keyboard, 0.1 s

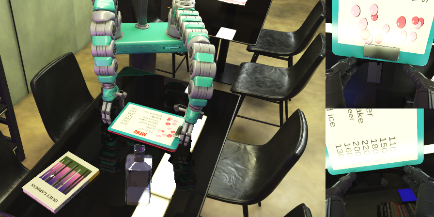R -154 1044 1280, 14 99 -6, -44 1 -90, 106, tips 0 -63 145, 12 61 146, -12 61 146. L 170 1037 1162, -12 99 4, 29 -1 96, 106, tips 0 62 145, 12 -61 147, -12 -61 147. Camera 1065, 4 62 79, 100 -6 0

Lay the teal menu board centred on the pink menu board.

R> a2 f1 w1 thumb 0 -4 0 index 0 5 1 middle 0 4 0 L> d2 s1 z2 thumb 0 4 1 index 0 -4 0 middle 0 -4 0
